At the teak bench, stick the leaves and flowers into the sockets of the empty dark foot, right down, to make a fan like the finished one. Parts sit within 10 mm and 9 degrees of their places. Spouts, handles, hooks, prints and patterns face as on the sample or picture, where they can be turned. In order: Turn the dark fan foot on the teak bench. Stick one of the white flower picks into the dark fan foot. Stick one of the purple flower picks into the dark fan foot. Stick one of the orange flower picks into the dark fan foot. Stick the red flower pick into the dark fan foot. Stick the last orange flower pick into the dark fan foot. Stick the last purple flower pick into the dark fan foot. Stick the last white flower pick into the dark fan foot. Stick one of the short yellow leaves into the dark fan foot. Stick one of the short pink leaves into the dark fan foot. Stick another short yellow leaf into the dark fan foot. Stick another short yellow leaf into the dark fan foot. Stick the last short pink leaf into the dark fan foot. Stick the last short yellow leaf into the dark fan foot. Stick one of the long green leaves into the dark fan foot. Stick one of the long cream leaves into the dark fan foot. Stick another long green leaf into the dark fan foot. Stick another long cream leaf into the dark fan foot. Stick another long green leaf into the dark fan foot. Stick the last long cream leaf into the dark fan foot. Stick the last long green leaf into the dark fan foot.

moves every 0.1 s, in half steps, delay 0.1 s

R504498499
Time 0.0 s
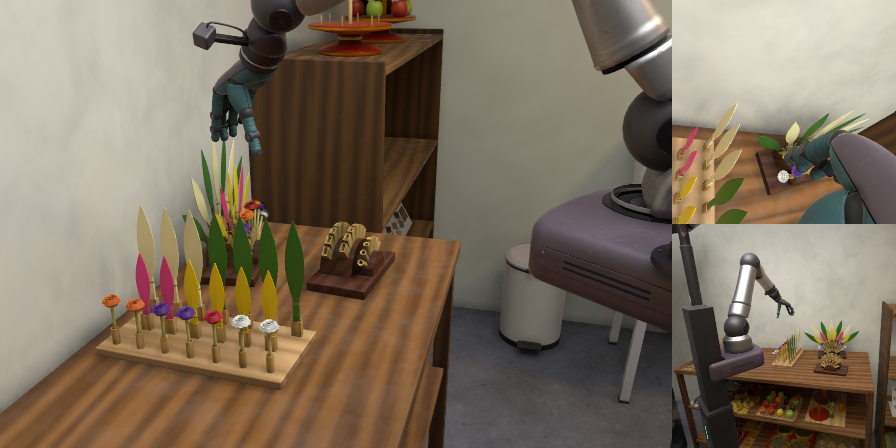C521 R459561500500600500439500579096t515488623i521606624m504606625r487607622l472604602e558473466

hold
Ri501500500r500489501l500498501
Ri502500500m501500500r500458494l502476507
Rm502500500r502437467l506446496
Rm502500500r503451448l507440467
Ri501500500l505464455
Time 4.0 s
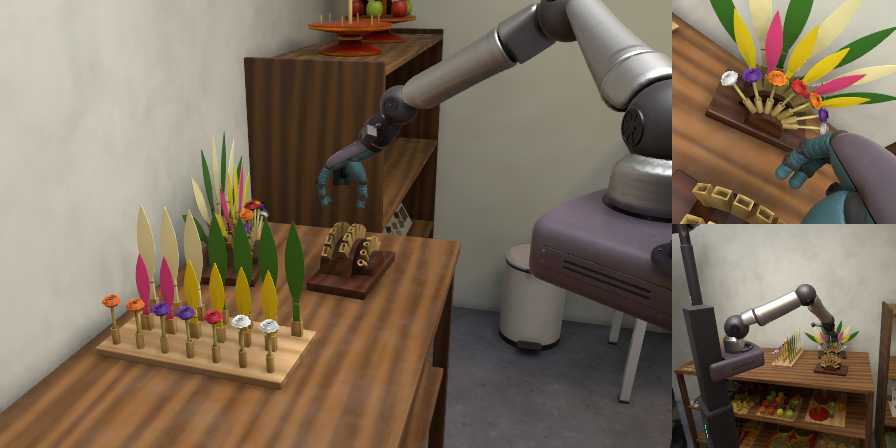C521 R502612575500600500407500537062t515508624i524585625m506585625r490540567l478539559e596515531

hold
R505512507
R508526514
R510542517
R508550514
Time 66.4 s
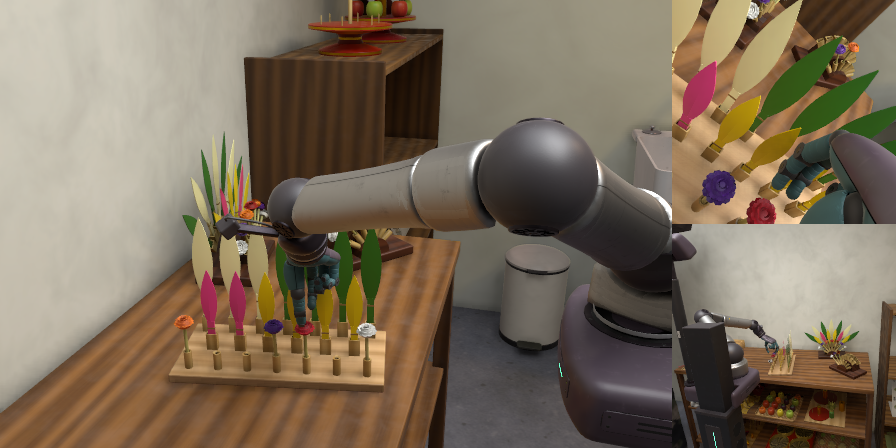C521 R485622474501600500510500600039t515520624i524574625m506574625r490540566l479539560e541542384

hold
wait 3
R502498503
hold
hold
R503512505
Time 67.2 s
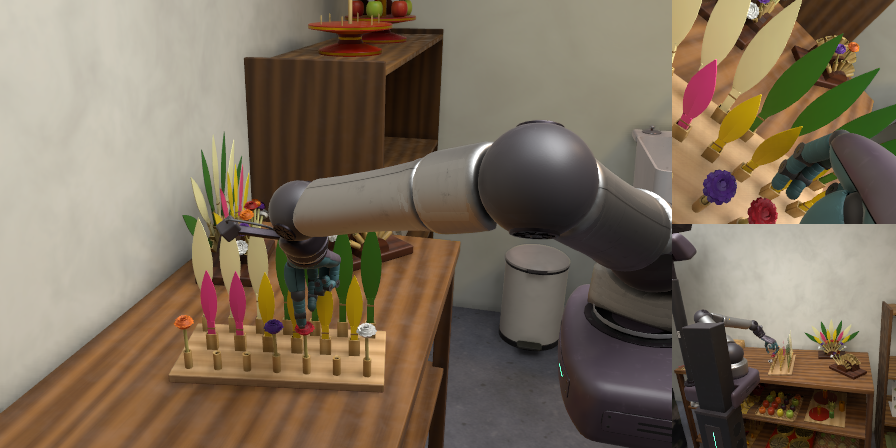C521 R485623474500600500510500600039t515520624i524574625m506574625r490540566l479539560e541543383

R503526505
R503534505
R502532503
R501520502498500501500
hold
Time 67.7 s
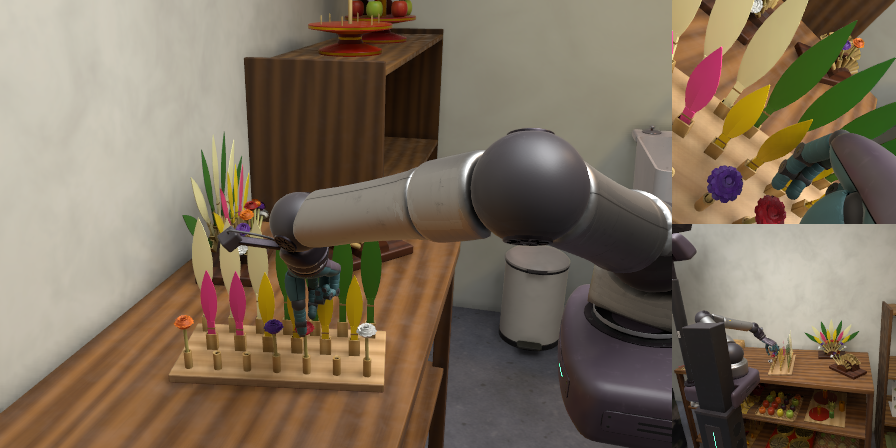C521 R485628474500600500510500600039t515520624i524574625m506574625r490540566l479539560e539545384

hold
hold
hold
Rt501511501i498495501m498495502
Ri499495501m498493500
Rt501513500i499494500m498492499
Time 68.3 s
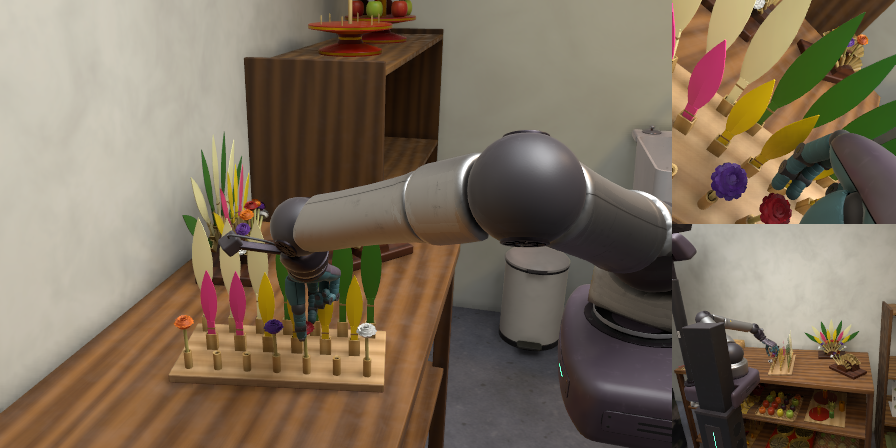C521 R485629474500600500510500600035t515523624i523573626m505573626r490540566l479539560e539545384

Rt502515498i500491499m500491498
Rt502518496i499490498m500491497
Rt501520495m500490496
Rt500521494i499491498
Rt499521494
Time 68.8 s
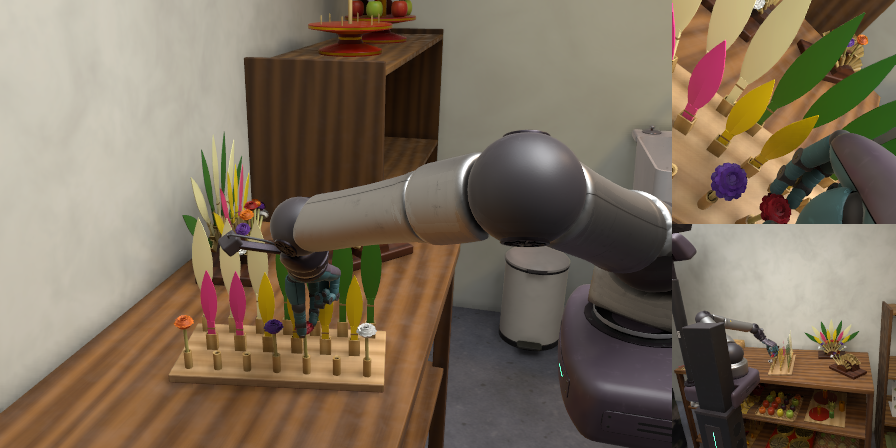C521 R485629474500600500510500600018t516534625i522569627m503565625r490540566l479539560e539545384

Rt499521494
Rt499521493m501493497
hold
hold
R504484502
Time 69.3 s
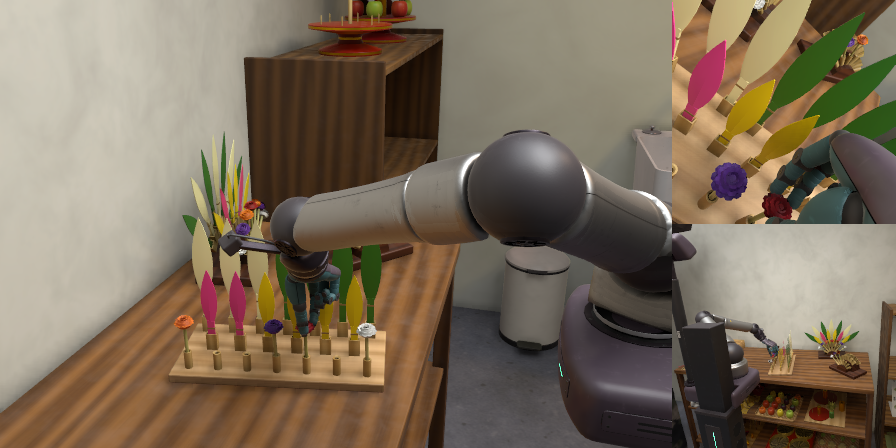C521 R485629474500600500510500600016t513537625i523569627m503566625r490540566l479539560e539545384

R504464502
R504434502
R502408503
R503384508
R506368515e531448512
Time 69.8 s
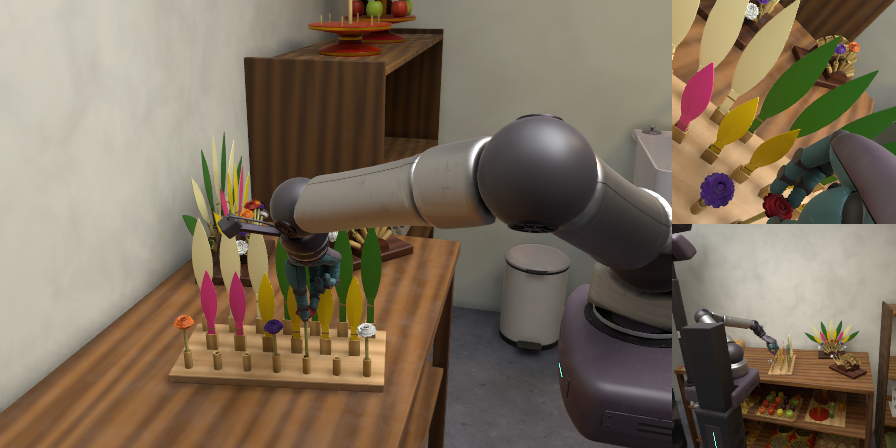C521 R485620474500600500510500600015t513537625i523569627m503567625r490540566l479539560e542540384

R511362529
R515364546
R519372565
R525382583
R529396599500498500500
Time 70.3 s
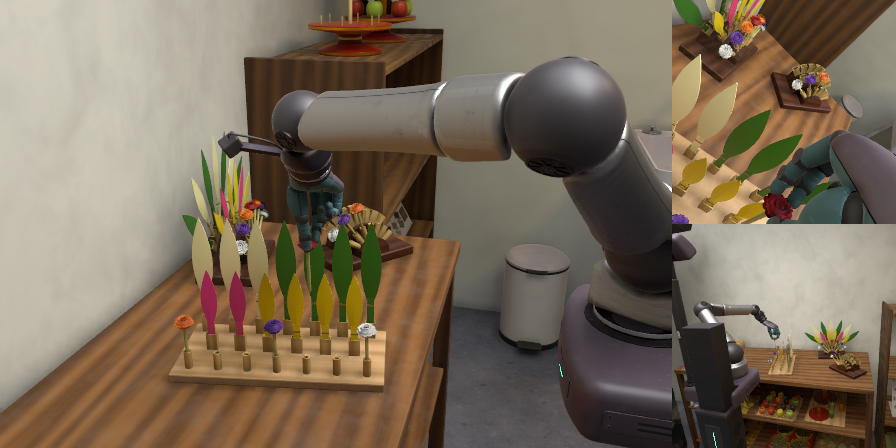C521 R486593481500600500510500600015t513537625i523569627m503567625r490540566l479539560e547529389

R533410612500494500500
R537424621500488500500
R539436627502482499500e499454584
R541450633500476500500e502454589
R541462636501474502500
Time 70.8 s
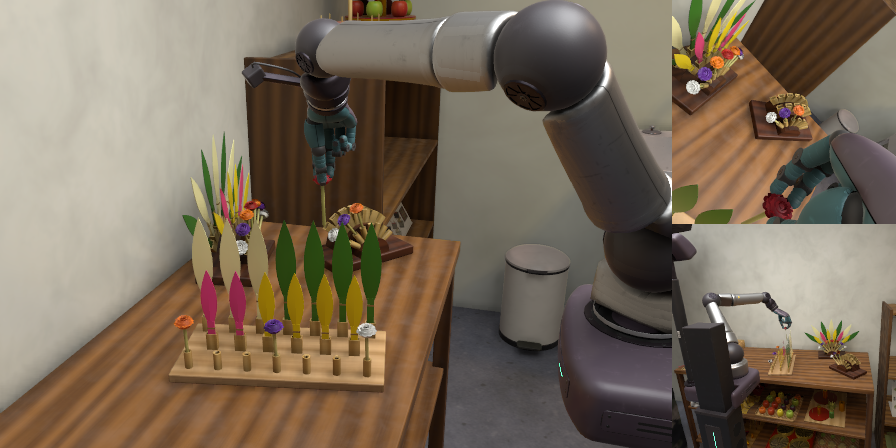C521 R493574503500600499504501600015t513537625i523569627m503567625r490540566l479539560e547518405

R541472640501472502500
R544484641501472502500
R544498641503472500500
R544510641503472500500
R540524639502472503500
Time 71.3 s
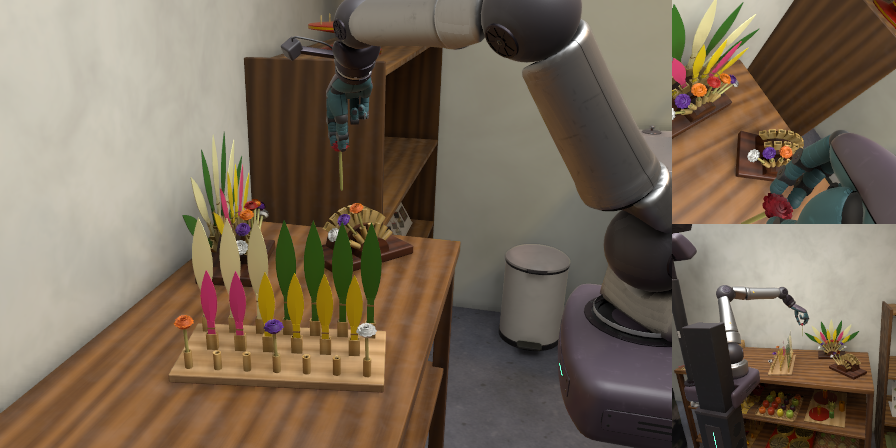C521 R501569532501600500485500599015t513537625i523569627m503567625r490540566l479539560e549510427

R542534637501472502500
R541546633501472502500e502512624
R540554631501472502500e502522626
R537562628501472502500e506530629
R538568625502472503500e511536632
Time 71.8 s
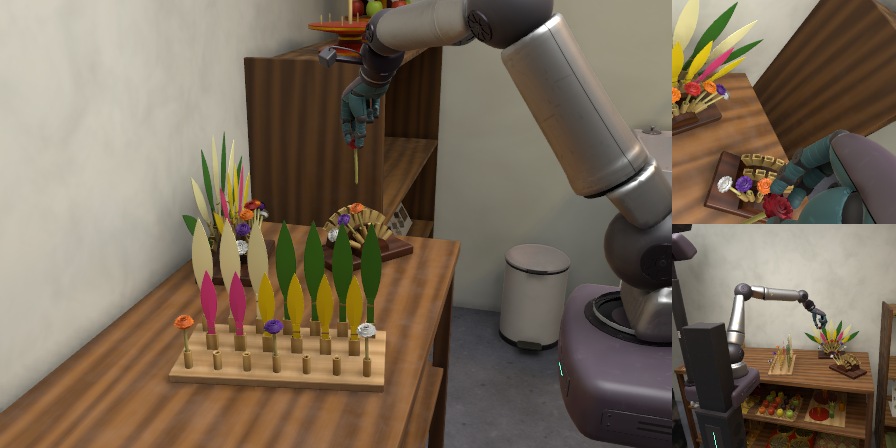C521 R509576560501600500465500594015t513537625i523569627m503567625r490540566l479539560e549510453

R538572623502472503500
R536578619501474502500
R531584606501478502500
R526586587501482502500
R516578557
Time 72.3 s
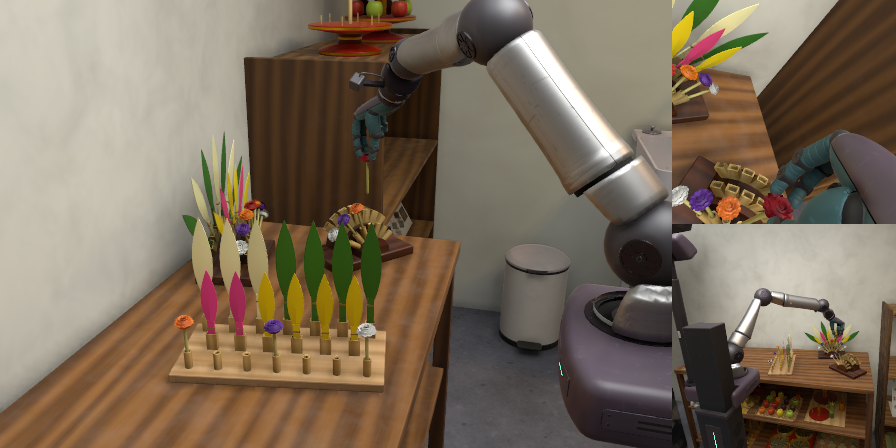C521 R516591586500600501448499585015t513537625i523569627m503567625r490540566l479539560e552519479

R510562532
R505538511
hold
R502504499
hold
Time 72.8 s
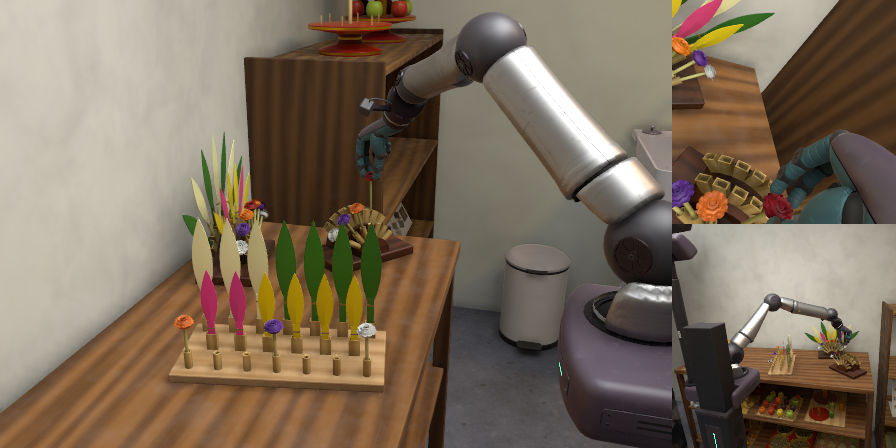C521 R518603594499600502444498583015t513537625i523569627m503567625r490540566l479539560e554526489

hold
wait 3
R501498494
R500498493
hold
hold
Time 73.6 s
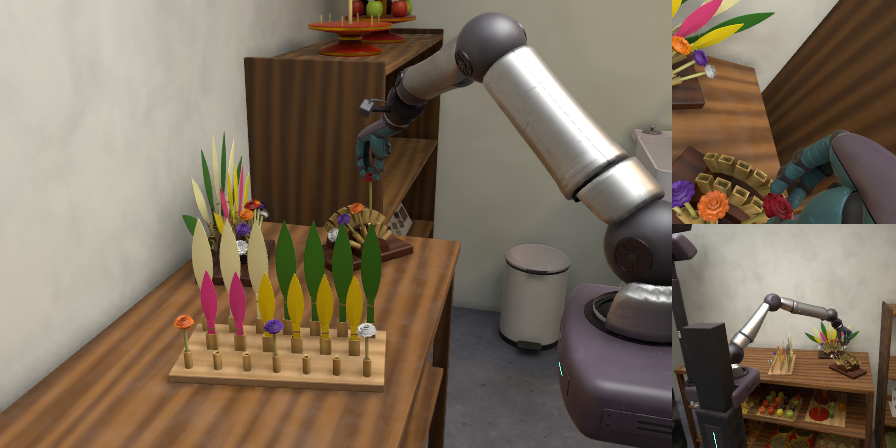C521 R518603594499600502444498583015t513537625i523569627m503567625r490540566l479539560e554526489

hold
hold
R504506499497500502500
R506516498495500503500
R507526500
R504532499
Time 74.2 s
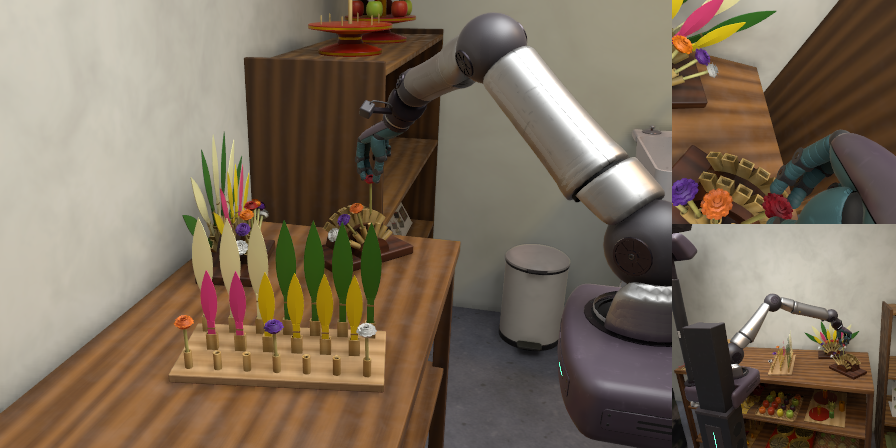C521 R518604593498600500444499583015t513537625i523569627m503567625r490540566l479539560e554526490

R503534498498500501500
R503536498
R503538498
R502540499
R500540497
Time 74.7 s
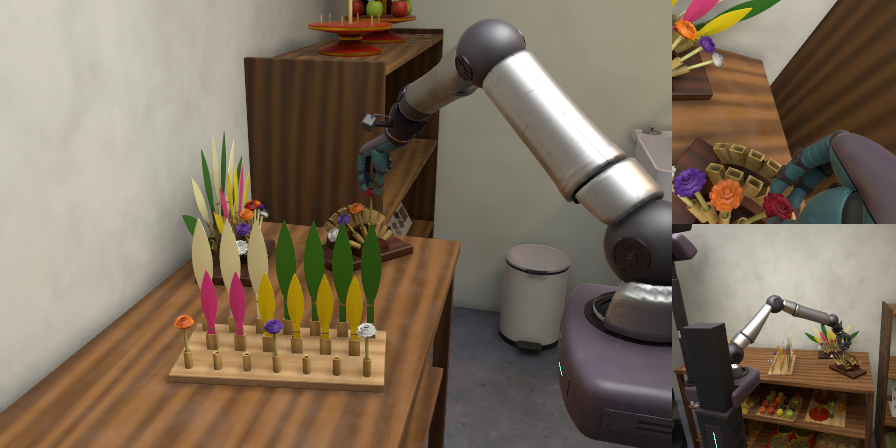C521 R519612594497600499444499583015t513537625i523569627m503567625r490540566l479539560e555528492

R500542497e491516509
R500530497
R502518496
hold
hold
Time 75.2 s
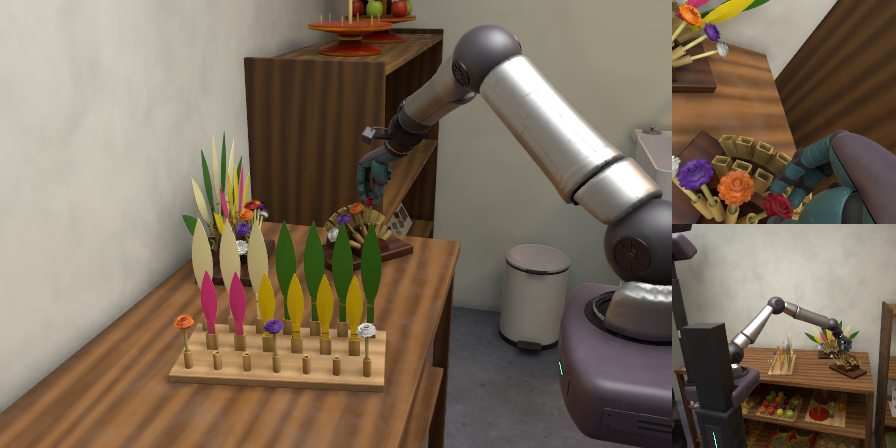C521 R519617594497600499444499583015t513538625i523569627m503566625r490540566l479539560e554530494

hold
R500498497t500506498i499493499m501494498
R499490496t500502499i500498499m500498499
R496474491t500499500i500501500m500501500
R490456483t500498500i500504500m499504500
R475440461500502500500t500497500i500506500m499505500
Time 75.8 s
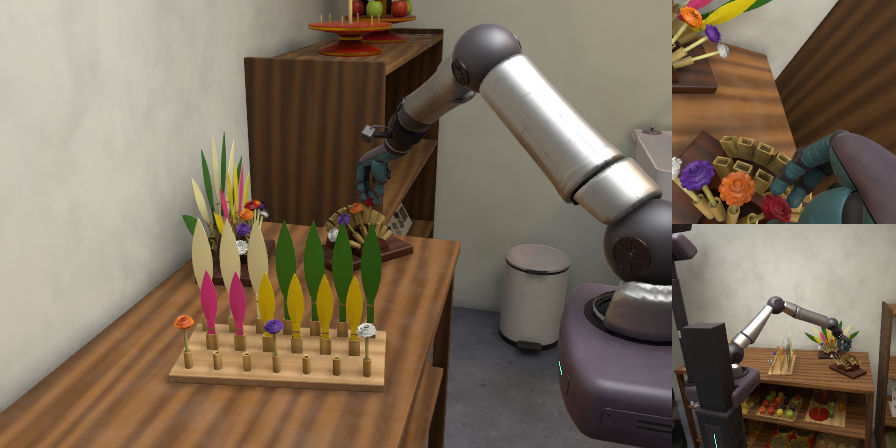C521 R518616593498600499444500583018t512535625i523569626m503568625r490540566l479539560e554530493

R459434436500504500500t501483499i500510499m501512500
R441432414500508500500t502485499i501503499m503507500
R433434403502512499500i501499499m503501500
R428436396500516500500m502496500
R427436395500518500500t501499500i500498500e453476386
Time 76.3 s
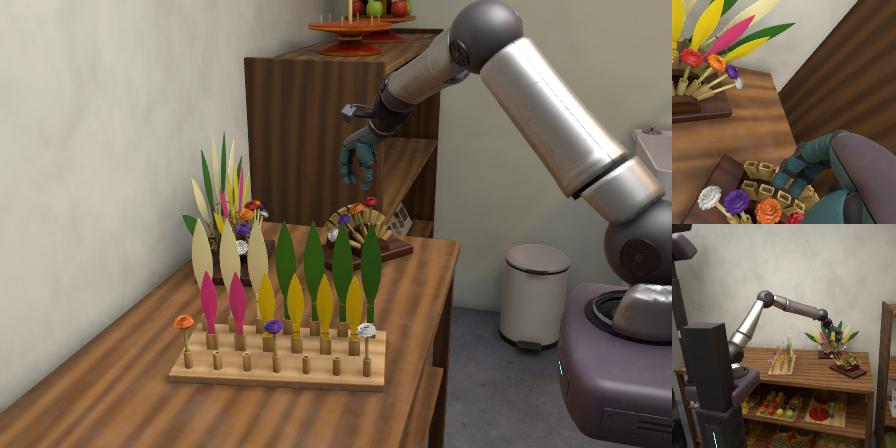C521 R508603579497600499448499585040t514520624i523575625m505576625r490540566l479539560e550521480

R427436395500520500500t501500500i500499500m501499500
R427438395500520497500
R426442393500520497500
R425446391499520498500
R424454390500520500500
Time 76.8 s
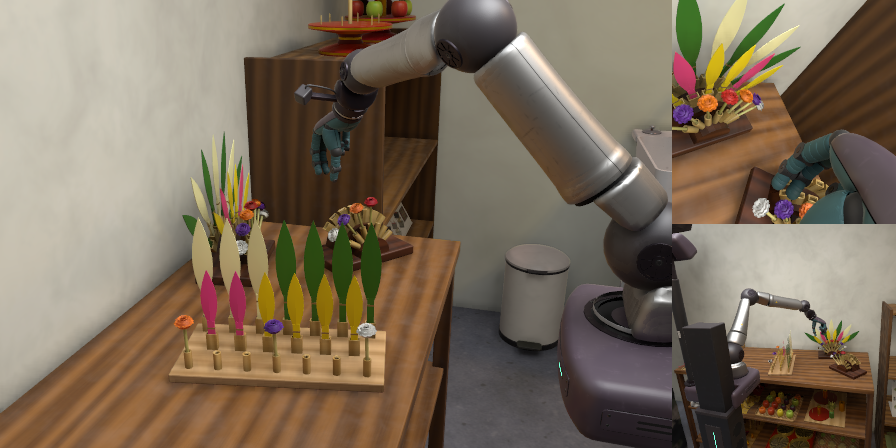C521 R492590557498600500460499592039t515520624i523574625m506574625r490540566l479539560e541517456

R423464388500520500500
R420472388500520500500
R420480388499520498500e466536411
R419490386499518498500e465544417
R420498385499518498500
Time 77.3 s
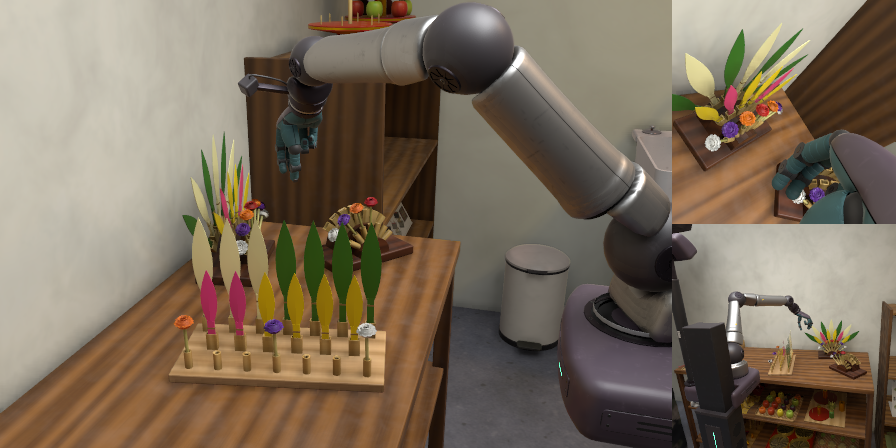C521 R476584534498600500474500597039t515520624i523574625m506574625r490540566l479539560e535520436

R420508385500520500500
R421516387500520500500
R421526389500520500500
R422534391499520498500
R423542393499520498500
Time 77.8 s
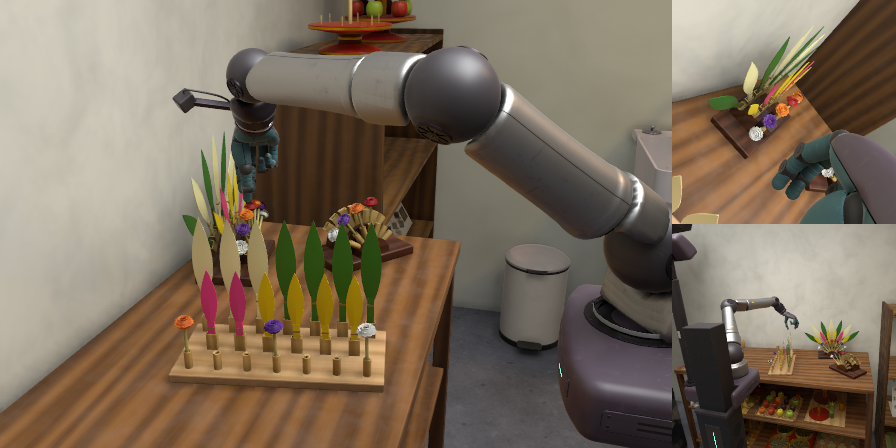C521 R459586510499600500488500599039t515520624i523574625m506574625r490540566l479539560e529531421

R427550395500520500500
R431562400500518500500e464574474
R434572404500518500500e464580481
R440588415499518498500e464586491
R448600427499516498500
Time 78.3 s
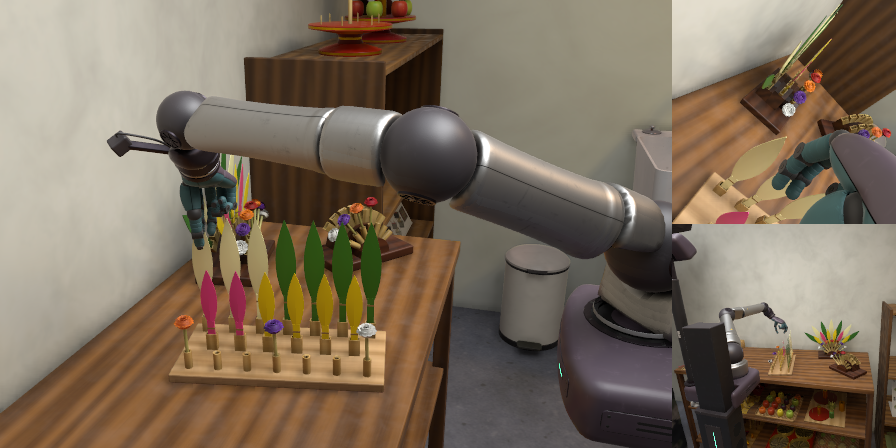C521 R442600487500600501503499600039t515520624i523574625m506574625r490540566l479539560e521548413

R463608445500512500500
R476606463498508501500
R488588479
R496564491
R500536497
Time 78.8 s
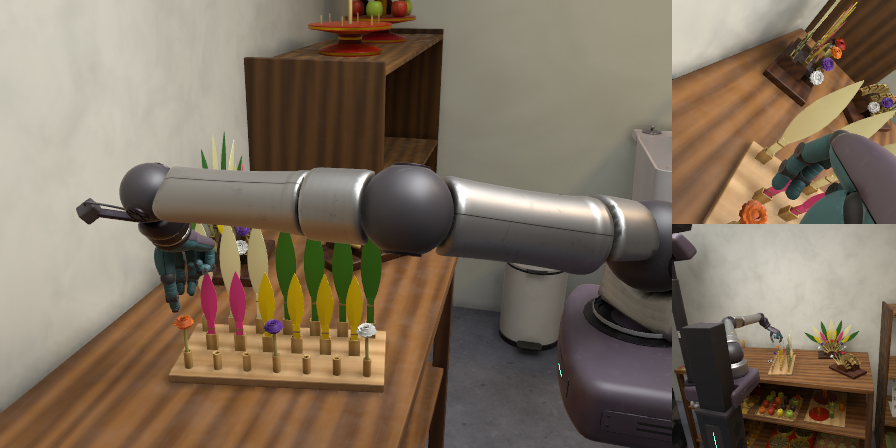C521 R436619479500600500509500600039t515520624i523574625m506574625r490540566l479539560e517560413

hold
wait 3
R502498503
R503498505
R503498508
hold
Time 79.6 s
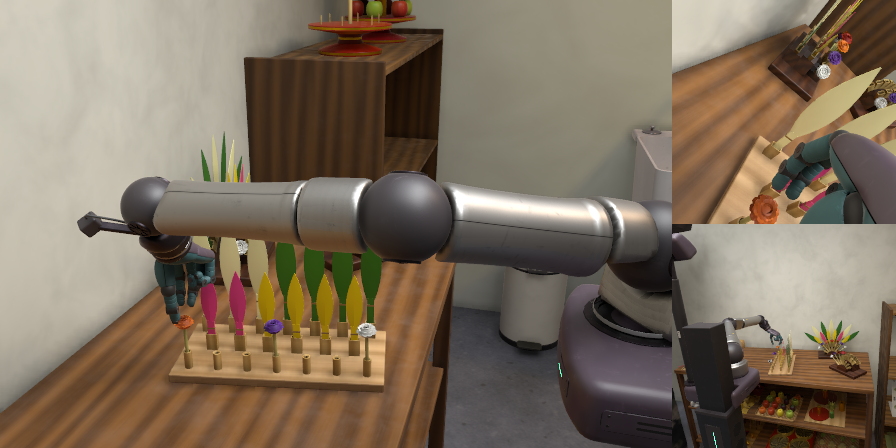C521 R436623478500600500509500600039t515520624i523574625m506574625r490540566l479539560e516562412

R503498505
hold
hold
R503512500500502500500
R502526499
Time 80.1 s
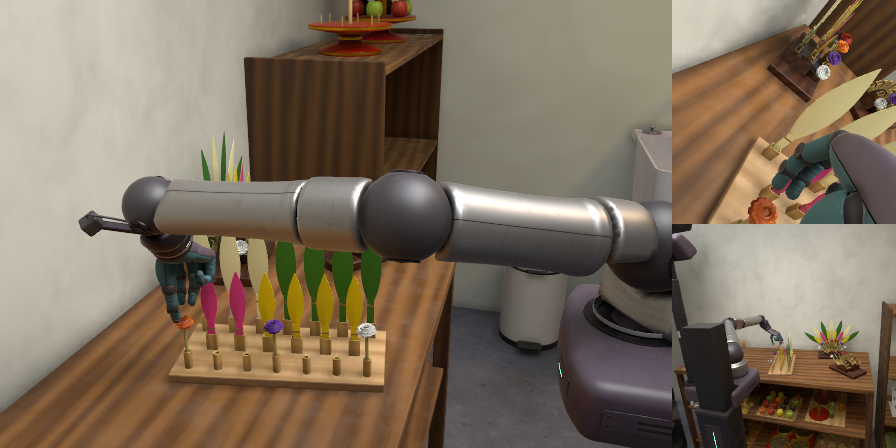C521 R436623479500600500509500600039t515520624i523574625m506574625r490540566l479539560e516562413

R503534500
R503530500
R503520500
hold
hold
